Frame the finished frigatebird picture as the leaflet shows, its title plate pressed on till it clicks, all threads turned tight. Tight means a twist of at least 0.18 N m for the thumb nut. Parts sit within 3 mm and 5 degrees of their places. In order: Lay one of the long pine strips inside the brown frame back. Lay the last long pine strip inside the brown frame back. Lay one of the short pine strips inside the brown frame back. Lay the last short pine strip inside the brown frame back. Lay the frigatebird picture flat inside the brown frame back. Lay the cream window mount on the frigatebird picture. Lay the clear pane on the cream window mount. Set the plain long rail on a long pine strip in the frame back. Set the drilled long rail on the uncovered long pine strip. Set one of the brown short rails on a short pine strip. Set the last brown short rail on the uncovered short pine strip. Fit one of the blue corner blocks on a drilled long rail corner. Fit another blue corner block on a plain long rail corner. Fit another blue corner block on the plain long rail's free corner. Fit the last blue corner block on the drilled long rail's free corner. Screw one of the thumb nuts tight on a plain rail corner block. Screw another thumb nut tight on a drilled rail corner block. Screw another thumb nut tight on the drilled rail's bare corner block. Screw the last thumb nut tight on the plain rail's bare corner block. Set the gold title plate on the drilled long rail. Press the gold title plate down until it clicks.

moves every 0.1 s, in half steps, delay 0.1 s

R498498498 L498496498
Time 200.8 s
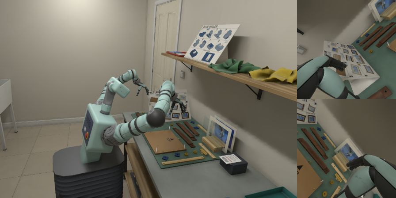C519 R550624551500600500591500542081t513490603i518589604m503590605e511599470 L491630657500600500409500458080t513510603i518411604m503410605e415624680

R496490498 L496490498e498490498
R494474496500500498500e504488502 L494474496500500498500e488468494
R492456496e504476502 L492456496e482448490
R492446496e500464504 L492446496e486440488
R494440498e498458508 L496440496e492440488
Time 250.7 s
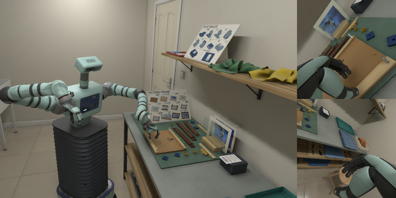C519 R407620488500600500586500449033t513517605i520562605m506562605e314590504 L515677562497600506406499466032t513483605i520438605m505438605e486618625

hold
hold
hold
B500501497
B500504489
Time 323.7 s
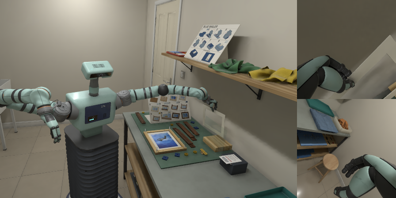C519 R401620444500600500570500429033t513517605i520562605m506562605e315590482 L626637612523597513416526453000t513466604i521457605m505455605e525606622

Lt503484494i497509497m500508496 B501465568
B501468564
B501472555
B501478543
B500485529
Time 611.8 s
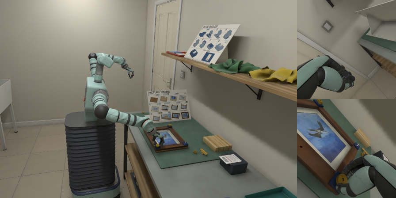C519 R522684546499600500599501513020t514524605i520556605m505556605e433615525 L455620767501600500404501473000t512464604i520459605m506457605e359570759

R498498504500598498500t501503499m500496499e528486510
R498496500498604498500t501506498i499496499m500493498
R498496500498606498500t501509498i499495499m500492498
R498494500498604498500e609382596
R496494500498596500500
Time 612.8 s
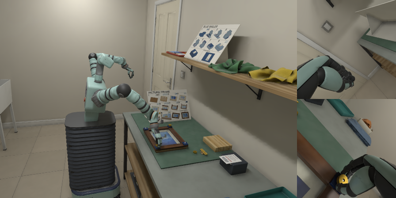C519 R523684547500600500534500406020t514523605i520556605m506557605e462590550 L455619767501600500404501473000t512464604i520459605m506457605e358570758

R496496500500452500500t500499500i500502500m500501500e459524445
R498496500500428500500t500498500i500502500m500502500
R498496500500410500500t500498500i500502500m500502500
R496498500500398500500t500498500
R496500500502394500500
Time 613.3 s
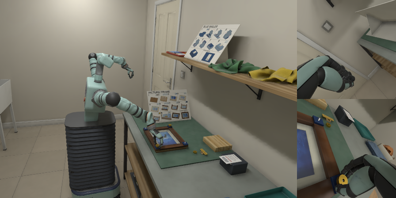C519 R523684547499600500586501450025t514521605i520559605m506560606e442608529 L455620767501600500404501473000t512464604i520459605m506457605e359570759

R496500498502396500500t499499500
R498496500500402498500t499499500
R500494498500408498500m500499500e482542492
R500494496500404498500e496574496
R500496500500398498500
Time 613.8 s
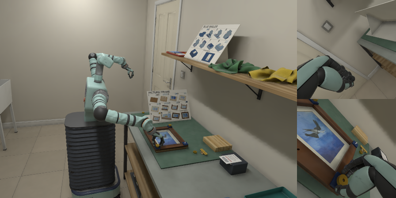C519 R522684546499600499592501539026t513520605i520559605m506559606e432625524 L455620768501600500404501473000t512464604i520459605m506457605e359570759

R500498502502394498500
R498496502502392500500
R498496504500394500500
R498494502498396500500
R496494500498402500500
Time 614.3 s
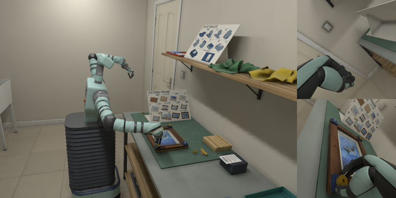C519 R523684547500600501518499598027t513520605i520559605m506559606e450638531 L455619767501600500404501473000t512464604i520459605m506457605e359571758

R496494500498414500500t500504500i500497500m500496500
R498496500498440500500t500504499i500498499m500498499
R498496500498468502500t500509498i499496499m500496498
R496496498496494502500t500511497i499496499m500497498
R494496500496516500500
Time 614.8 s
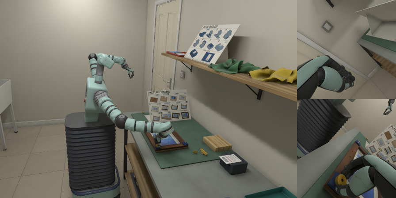C519 R523684547500600501471499596020t513522604i520555605m506555604e462639538 L455619767501600500404501473000t512464604i520459605m506457605e359571758

R494496500498542500500m500498500
R494496500500566502500t501509498
R494496500498588502500
R496496502498602500500t503509498
R496496502500606500500t504509498e415474463
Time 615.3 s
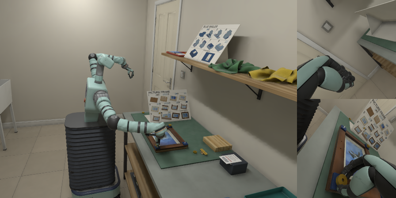C519 R523684546500600500535500594019t511523604i520555605m506554604e445636528 L455619767501600500404501473000t512464604i520459605m506457605e359571758

R496496500500606500500
R496496500498608498500
R496496502498606498500i500495499m499496499
R498496504500598498500i499494499e492408502
R498496508502590498500
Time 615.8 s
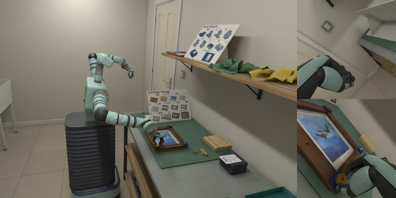C519 R522684546499600499597501523018t513524604i520556605m505554605e433618524 L455620767501600500404501473000t512464604i520459605m506457605e359570759

R498496508500590498500
R498496506500596498500
R498496506500600498500
R500494506500604498500
R500494504498602498500
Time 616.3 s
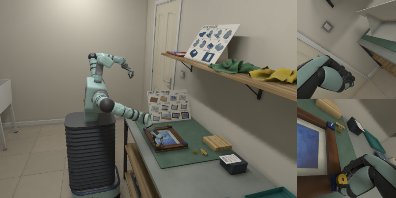C519 R522684546500600501578501438018t512523604i519555605m505553604e446603532 L455619767501600500404501473000t512464604i520459605m506457605e359570759

R500494504498594500500e599424599
R500496504498574500500
R498496504498546500500
R496496504500524500500t504509498i500496499
hold
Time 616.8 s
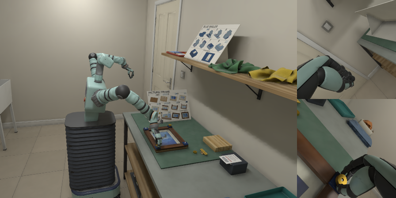C519 R523684546500600500531500405018t512523604i520555605m505553605e461592549 L455619767501600500404501473000t512464604i520459605m506457605e359570759

hold
hold
hold
R500496502500492500500t501504499i499497499m500499499
R500496502500480500500t500499500i500499500m500499500
R498496502500458500500i500501500m500501500
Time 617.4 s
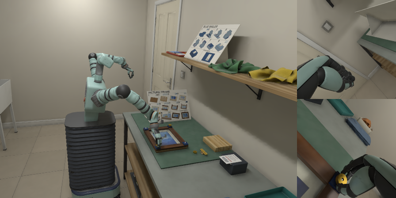C519 R523684546500600500535500406019t513524604i520556605m505554605e460592548 L455620767501600500404501473000t512464604i520459605m506457605e359570759

R498496502500436500500t500498500i500502500m500502500
R496496502500414498500t500498500i500502500m500503500
R496498502502402498500t500497500i500502500
R496500502502396500500t500498500e407596431
R496500500500396500500i500500499
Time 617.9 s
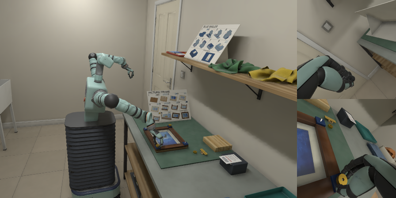C519 R523684547499600501588501453025t513521604i520559606m504558605e439611527 L455619767501600500404501473000t512464604i520459605m506457605e359570759

R496496500500402500500i500499500
R498496500498408498500i500499500m500499499e478530490
R500496498498408498500e486564490
R498496498498402500500m500498499
R496496504500394500500m500499500
